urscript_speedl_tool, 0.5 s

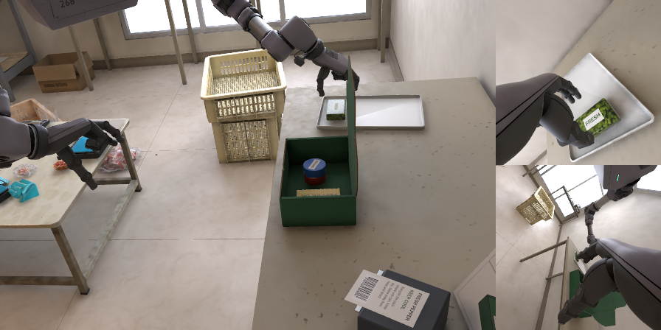R -362 498 837, 54 83 11, 28 -31 91, 96, tips 15 -13 123, 26 104 125, 5 106 125, -11 40 66, -27 37 60. L 185 638 1322, 2 99 14, -98 0 19, 70, tips 15 -4 124, 24 -89 125, 5 -89 125, -11 -40 66, -27 -38 59. Base. Camera 1512, -7 54 84, 99 13 0

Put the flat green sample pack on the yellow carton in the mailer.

speedl(in_tool([0.000, 0.000, 0.000, 0.00, 0.00, 0.00]), a=5) # right
rq_move(0) # right
set_thumb([0.000, 0.000, 0.000]) # right
set_index([0.000, 0.000, 0.000]) # right
set_middle([0.000, 0.000, 0.000]) # right
set_ring([0.000, 0.000, 0.000]) # right
set_little([0.000, 0.000, 0.000]) # right
speedl(in_tool([0.000, 0.002, 0.043, -0.01, 0.01, -0.01]), a=5) # left
rq_move(70) # left
set_thumb([0.000, 0.000, 0.000]) # left
set_index([0.000, 0.000, 0.000]) # left
set_middle([0.000, 0.000, 0.000]) # left
set_ring([0.000, 0.000, 0.000]) # left
set_little([0.000, 0.000, 0.000]) # left
set_base([0.000, 0.000, 0.000])
